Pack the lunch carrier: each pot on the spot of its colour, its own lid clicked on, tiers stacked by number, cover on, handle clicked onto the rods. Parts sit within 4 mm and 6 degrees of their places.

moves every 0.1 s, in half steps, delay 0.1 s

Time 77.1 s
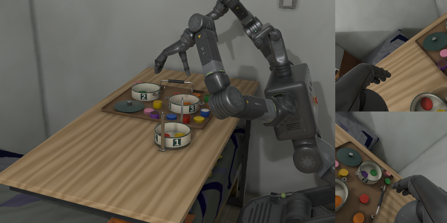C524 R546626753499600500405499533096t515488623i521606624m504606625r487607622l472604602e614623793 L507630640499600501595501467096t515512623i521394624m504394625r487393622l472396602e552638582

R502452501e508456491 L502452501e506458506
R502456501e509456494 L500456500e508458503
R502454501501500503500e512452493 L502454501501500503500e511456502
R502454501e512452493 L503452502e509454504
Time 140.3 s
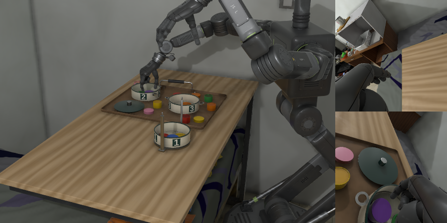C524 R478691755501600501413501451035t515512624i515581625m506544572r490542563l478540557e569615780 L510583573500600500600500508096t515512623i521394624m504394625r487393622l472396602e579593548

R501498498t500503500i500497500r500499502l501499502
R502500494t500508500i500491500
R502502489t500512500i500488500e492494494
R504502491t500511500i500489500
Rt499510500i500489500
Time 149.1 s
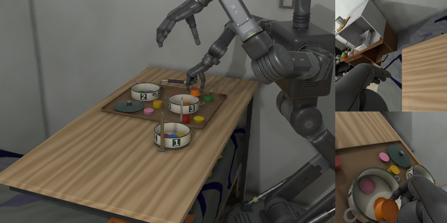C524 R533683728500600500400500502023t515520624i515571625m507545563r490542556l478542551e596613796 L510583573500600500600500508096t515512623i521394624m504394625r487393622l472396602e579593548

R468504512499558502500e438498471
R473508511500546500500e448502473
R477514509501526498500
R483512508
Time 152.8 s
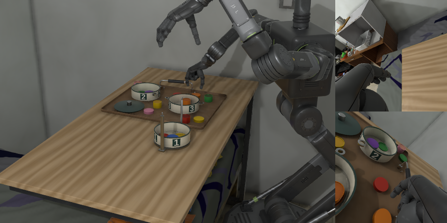C524 R537688758499600500414499551039t515509624i515584626m507543574r490540566l479539559e609614799 L510583573500600500600500508096t515512623i521394624m504394625r487393622l472396602e579593548

R508512517
hold
hold
hold
hold
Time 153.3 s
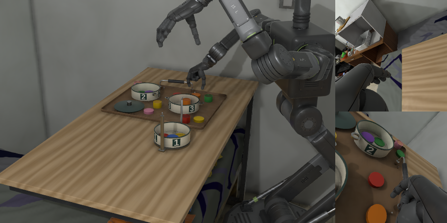C524 R538691761499600500414499551039t515509624i515584626m507543574r490541566l479539560e614614800 L510583573500600500600500508096t515512623i521394624m504394625r487393622l472396602e579593548

hold
R499500497
hold
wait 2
R503508499
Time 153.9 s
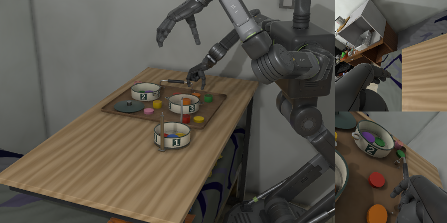C524 R538691761499600500414499551039t515509624i515584626m507543574r490541566l479539560e613614800 L510583573500600500600500508096t515512623i521394624m504394625r487393622l472396602e579593548

R503522499499500497500
R501536498
R500542500
R500540500
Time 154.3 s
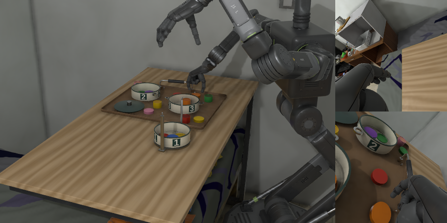C524 R538696761500600500414500551039t515509624i515584626m507543574r490541566l479539560e611614799 L510583573500600500600500508096t515512623i521394624m504394625r487393622l472396602e579593548

R503530499
R501516498
hold
hold
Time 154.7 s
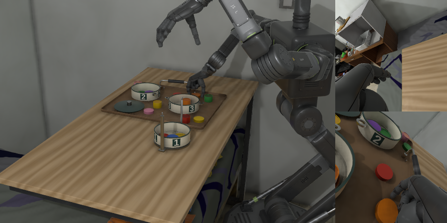C524 R538702761500600500414500551039t515509624i515584626m507543574r490541566l479539560e608615799 L510583573500600500600500508096t515512623i521394624m504394625r487393622l472396602e579593548

hold
Rt500506500i500495500
Rt500511500i500489500
Rt500512500i500488500
Rt500510500i500489500
Rt500501500i501496499
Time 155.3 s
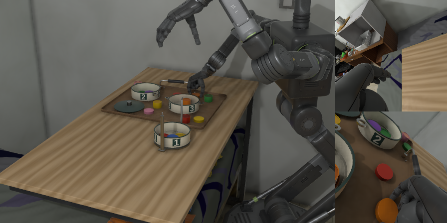C524 R538702761500600500414500551028t515516624i515577626m507543574r490541566l479539560e608615799 L510583573500600500600500508096t515512623i521394624m504394625r487393622l472396602e579593548

Rt500508499i501490498m500500498r500500497l500501498
Rt501516497i502484496m500500497l501500497
Rt501517497m500500497r500500497l501500497
R501490498t501519496i502482496m500500497r500500497l501500497
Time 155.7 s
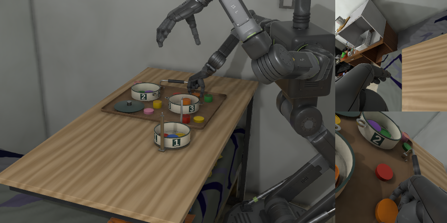C524 R538702761500600500414500551028t515516625i515575625m507543572r490541564l479539558e608615799 L510583573500600500600500508096t515512623i521394624m504394625r487393622l472396602e579593548

R499472497m500500497r500500497
R491448484m500500497r500500497l500500498
R483426464500494500500m500500497r500500497l500500498
R473426436500486500500
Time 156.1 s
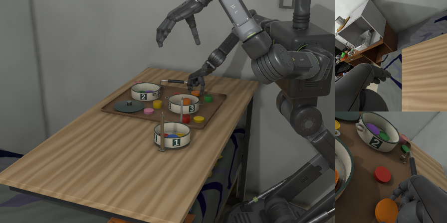C524 R538697760500600500414500551027t515517624i515575625m507543568r490540561l479539555e609615799 L510583573500600500600500508096t515512623i521394624m504394625r487393622l472396602e579593548

R461442414500482500500t501518497m500500497r500501497l500501498e429492484
R453466401500480500500e402490473
R452488398500478500500
R463508415500482500500m500501498r499501499l500501499
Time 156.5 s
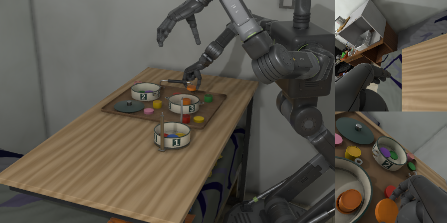C524 R530685745500600500409500541027t515517624i515575625m507543565r490541557l479540552e597613796 L511583573500600500600500508096t515512623i521394624m504394625r487393622l472396602e579593548

R473516436500488500500
R486516464
Rm500501499r500502499l500501499
R501500498499500502500
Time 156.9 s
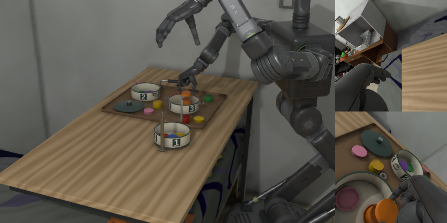C524 R524688731501600500406501533028t515517624i515575625m507544563r490542556l478541551e583614790 L510584573500600500600500508096t515512623i521394624m504394625r487393622l472396602e579593548

hold
hold
hold
hold
hold
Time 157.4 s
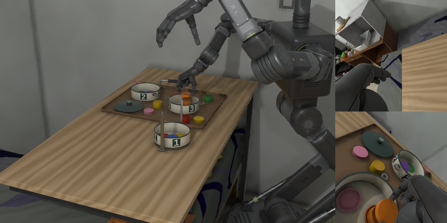C524 R524688731500600500406500533028t515517624i515575625m507545562r490543556l478542550e583614790 L510583573500600500600500508096t515512623i521394624m504394625r487393622l472396602e579593548

R502498501
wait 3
R503512499499500497500
R503524499499500494500
R503528499
R501524498
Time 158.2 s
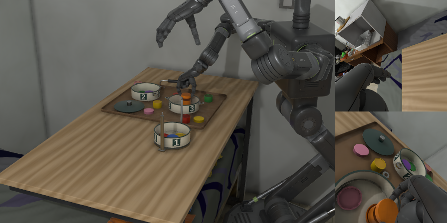C524 R524691731502600500406502533028t515517624i515575625m507545562r490543556l478542550e582615789 L510583573500600500600500508096t515512623i521394624m504394625r487393622l472396602e579593548

R503522499
R502520501
hold
hold
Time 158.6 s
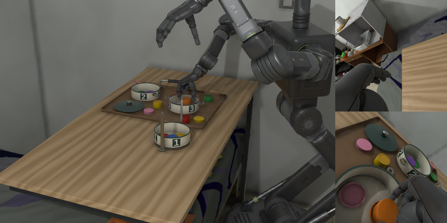C524 R524696731503600499406503533028t515517624i515574625m507545562r490543556l478542550e581617788 L510583573500600500600500508096t515512623i521394624m504394625r487393622l472396602e579593548

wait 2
R503500499t501509499i501491499
R503496499t500501500i500500501
Rt500499500i500501500
R502496501t500498500i500501500
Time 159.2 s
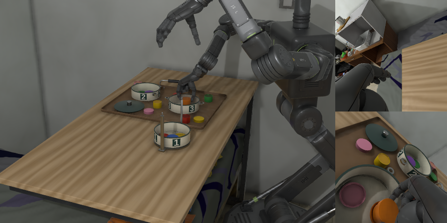C524 R524696731503600499406503533029t515516624i515576626m507545562r490543556l478542550e581617788 L510583573500600500600500508096t515512623i521394624m504394625r487393622l472396602e579594548

R502490501t500498500i500501500
R500482500t500497500i500502500
R501476498t500497500i500503500e502488501
R503476499t500498500m500499505r500499502l500499501e502486501
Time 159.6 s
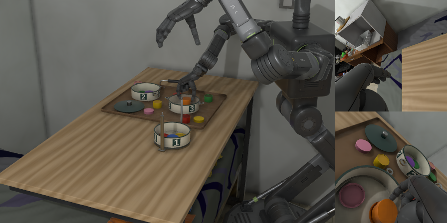C524 R524694731503600499406503533033t515513624i515578626m507545562r490543556l478542550e581616789 L510583573500600500600500508096t515512623i521394624m504394625r487393622l472396602e579593548

Ri500502500m500499506r500498506l501498505
Rt500501500m500500506r500499504l500499504
Rm499500506r500498506l501499505
Rm499499505l501499504
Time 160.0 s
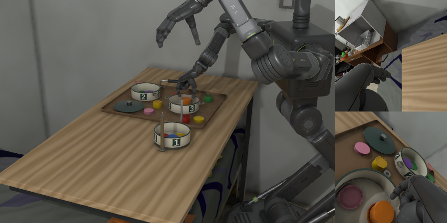C524 R524691731503600499406503533035t515512624i515580626m507544568r490542560l478540554e582614789 L510583573500600500600500508096t515512623i521394624m504394625r487393622l472396602e579594548

Rm500499504l501499504
Rt500506500i500494500r500500503
R502500501t500511500i500489500r500500502
Rt500512500i500488500
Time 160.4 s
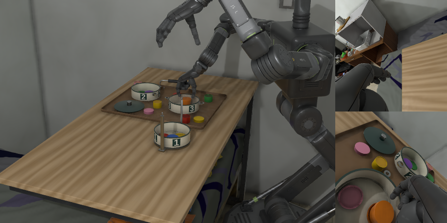C524 R524691731503600499406503533032t515514625i515579626m506543574r490540565l479539559e582614789 L510583573500600500600500508096t515512623i521394624m504394625r487393622l472396602e579593548

R502500501t499511500i500487500
Rt500510500i501487500
R500500500t500511500i501493500
Rt500502499i500497499
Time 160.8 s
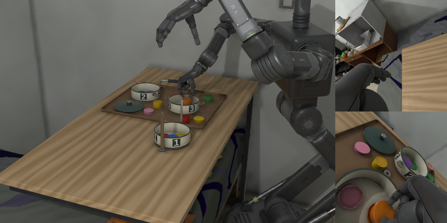C524 R524692731503600499406503533010t515528625i515563626m506543574r490540566l479539559e582614789 L510583573500600500600500508096t515512623i521394624m504394625r487393622l472396602e579593548

Rt500505498i501492498r500500499
R503500499t500502500i500497500r500500501
Rr500500501
R503502499t500502501
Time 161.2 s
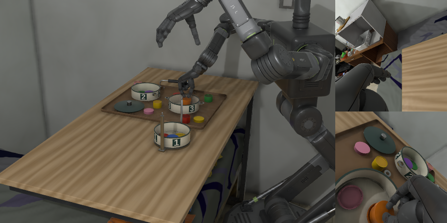C524 R524692731503600499406503533000t515535624i516555625m506543574r490540566l479539559e582615789 L510583573500600500600500508096t515512623i521394624m504394625r487393622l472396602e579593548

R503508499t500504499i501495499r500500499
R502514501t500501500i500501500
R503518499i500502500
R504524501
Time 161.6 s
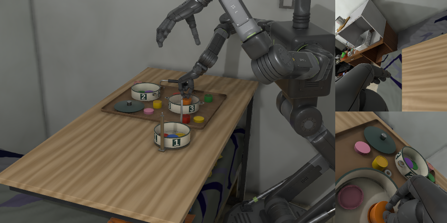C524 R524693731502600499406502533000t515537624i517553625m506543574r490540566l479539559e581615789 L510583573500600500600500508096t515512623i521394624m504394625r487393622l472396602e579593548

R504530501i499505502
R503532502t500499500i499504501
Rt501505499i501498499m500500499l500500499
Rt501510497i501493497m500500497r500500497l500500497
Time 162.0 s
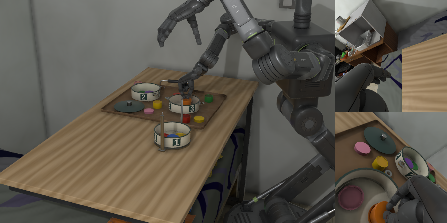C524 R524693731501600499406501533000t515538624i516554624m506543574r490540566l479539559e581615789 L511583572500600500600500508096t515512623i521394624m504394625r487393622l472396602e579593548

Rt502513496i502489496l501500497
R502530504t503513495i502489496m500500497r500500497
R501526506t503512496m500500498r500500498l501500498
R500510507t502503499i500500499m500500499r500500499l500501500
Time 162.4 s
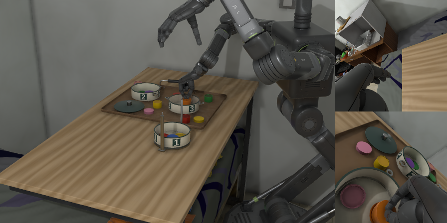C524 R525693730502600499406502533000t513541623i517551623m507543571r490540563l479539556e581616789 L511583572500600500600500508096t515512623i521394624m504394625r487393622l472396602e579594548

R499492504t501485502i498518502m500500502r500500502l500500502
R499478497t501472502i498529502m500499503l500499502
R499466483t500473502i498528502m500499503r500500502l500499502
R501468452i499515500m500500502r500500502l500500502
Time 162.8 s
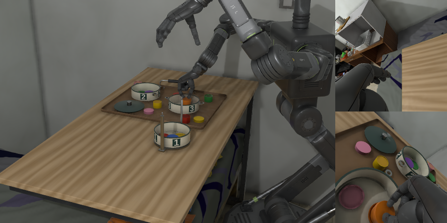C524 R524693731503600499406503533003t515534624i516561624m507543571r490540563l479539557e581615789 L510584573500600500600500508096t515512623i521394624m504394625r487393622l472396602e579594548

R499474422m500501502e435492457
R496484401502500501500e414496435
R495492393501500503500e409502420
R494498390501500503500e414508413
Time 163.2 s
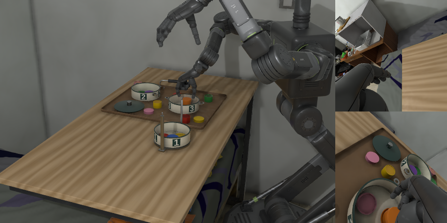C524 R524687717502600500406502533036t514512625i515582625m507543574r490540566l479539559e570614781 L510583573500600500600500508096t515512623i521394624m504394625r487393622l472396602e579593548

R496496391e421508409
R497496397501498503500
R497500407
R497506428
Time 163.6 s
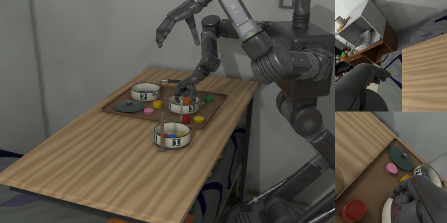C524 R522687696501600500406501533036t514511625i515582625m507544574r490540566l479539559e555616763 L510584573500600500600500508096t515512623i521394624m504394625r487393622l472396602e579593548

R499510454
R502506479
R502502494
hold
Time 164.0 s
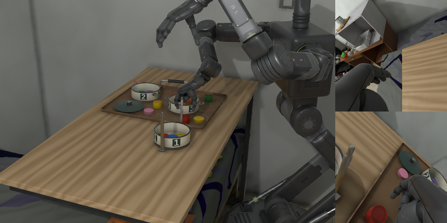C524 R522688685500600500405500532036t514511625i515582625m507544574r490540566l479539559e549619753 L510584572500600500600500508096t515512623i521394624m504394625r487393622l472396602e579593548

hold
hold
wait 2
R502498504
hold
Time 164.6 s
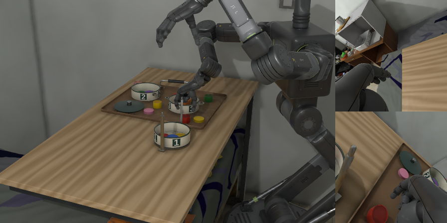C524 R522688685500600500405500532036t514511625i515582625m507544574r490540566l479539559e549619753 L510583572500600500600500508096t515512623i521394624m504394625r487393622l472396602e579593548

hold
hold
R502510501
R502522501e499508494
R502538501e498516492
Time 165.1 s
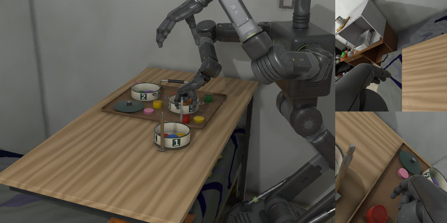C524 R522689685500600500405500532036t514511625i515582625m507544574r490540566l479539559e549619753 L510583572500600500600500508096t515512623i521394624m504394625r487393622l472396602e579593548

R501542503e499522490
R502542504e500524493
R502530501
R502516501
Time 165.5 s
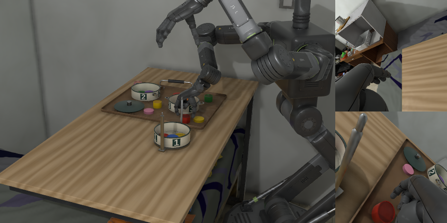C524 R522697685500600500405500532036t514511625i515582625m507544574r490540566l479539559e549623752 L510584572500600500600500508096t515512623i521394624m504394625r487393622l472396602e579593548

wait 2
R502498501
hold
Rt500507499i500494500
Rt500512499i500489500
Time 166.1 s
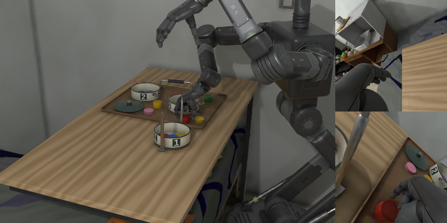C524 R522699685500600500405500532036t514511625i515582625m507544574r490540566l479539559e549624751 L510583572500600500600500508096t515512623i521394624m504394625r487393622l472396602e579593548

Rt500513500i500488500
Rt501510500i501489500
Rt501500500i501497500
Rt501506498i501492498m500500498r500501498l500500499
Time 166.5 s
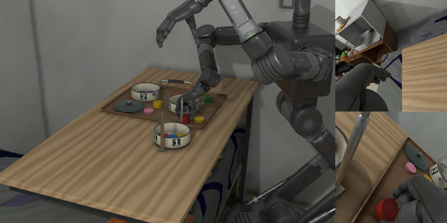C524 R522699685500600500405500532023t514521625i514574626m507544574r490540566l479539559e549624751 L510584572500600500600500508096t515512623i521394624m504394625r487393622l472396602e579593548

Rt501512497i501487497m500500497r500500497l501500497
Rt501514497i501487497m500500497
R500488500t501516497i502485497m500500497r500500497l501501497
R497470498m500500497r500500497
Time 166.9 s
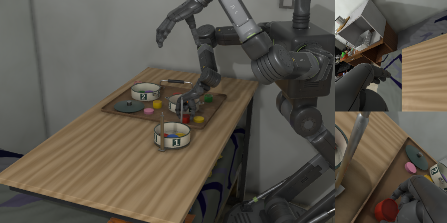C524 R522700685500600500405500532022t515520624i515572625m507544571r490540563l479539556e549624751 L510584572500600500600500508096t515512623i521394624m504394625r487393622l472396602e579593548

R484454487499498502500m500500497r500500497l500500498
R466446468500492500500m500500497r500500497l500500498
R448446451500476500500e485460476
R436456441500454500500m500500497r499501498l500501498
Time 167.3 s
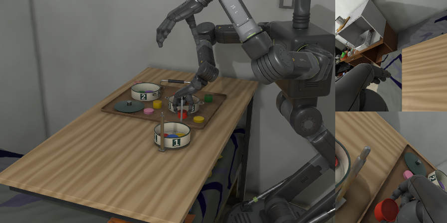C524 R519692682500600500405500530022t515521624i515572625m507544568r491540559l479540554e548621750 L510583573500600500600500508096t515512623i521394624m504394625r487393622l472396602e579593548

R427466432500442500500
R422474426499440502500m500500497r500501498
R424476423499440502500m500501498r500501499l500501499e487484462
R432478426499436502500e487484458
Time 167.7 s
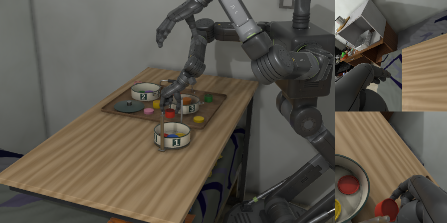C524 R502685666500600500400500491022t515521624i515572625m507544564r490541557l479541552e545615744 L510584572500600500600500508096t515512623i521394624m504394625r487393622l472396602e579593548

R447480428499432502500e490488462
R467484437499432502500m500501499r500501499e492494468
R490490447497432501500e494500477
R507492457497432501500
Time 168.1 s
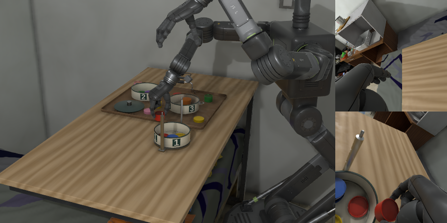C524 R493682652500600501415501448023t515521624i515572625m507545563r490542556l478541551e543612737 L510584572500600500600500508096t515512623i521394624m504394625r487393622l472396602e579593548

R517498468497434501500
R518502476499436502500
R517512482499452502500
R516524484499474502500
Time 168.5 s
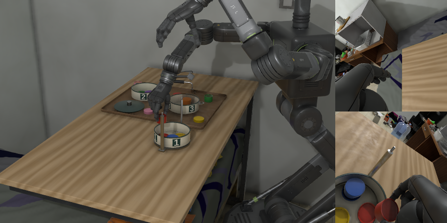C524 R495682646500600500445500416023t515521624i515572625m507546562r490542556l478541551e543614734 L510584572500600500600500508096t515512623i521394624m504394625r487393622l472396602e579593548

R513526487
R508516496500498500500
hold
hold
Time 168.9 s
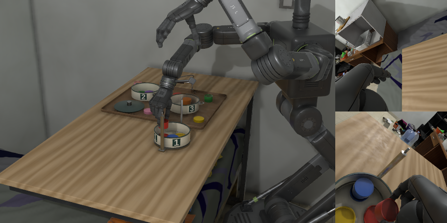C524 R497686643500600500452500413023t515521624i515572625m507546562r490542556l478541551e543618733 L510584572500600500600500508096t515512623i521394624m504394625r487393622l472396602e579593548

hold
R502506504
R501518506e499506497
R501532506e501514496
R502538504e500520493
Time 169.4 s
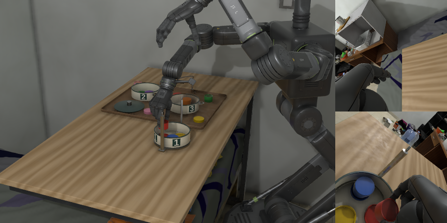C524 R497687644500600500452500413023t515521624i515572625m507546562r490542556l478541551e543619733 L510584572500600500600500508096t515512623i521394624m504394625r487393622l472396602e579593548

R503538502
R502530501
R502522501
R502516501
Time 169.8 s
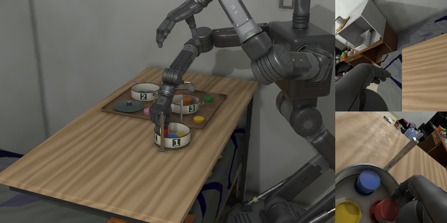C524 R497696644500600500451500413023t515521624i515572625m507546562r490542556l478541551e543623731 L510584572500600500600500508096t515512623i521394624m504394625r487393622l472396602e579593548

hold
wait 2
Rt501508499i501493499
R502496504t500499500i500499500
Ri500501500
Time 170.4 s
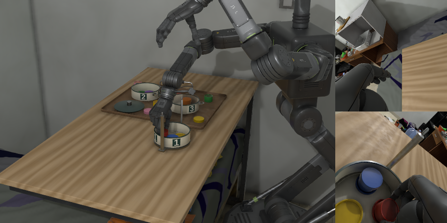C524 R497698644500600500452500413023t515521624i515572625m507546562r490542556l478541551e543624731 L510584572500600500600500508096t515512623i521394624m504394625r487393622l472396602e579593548

Rt500499500i500501500
R502496501t500498500i500502500
R502494501t500497500i500502500
R502478501t500493500i500507500m500499504r500500503l500499502
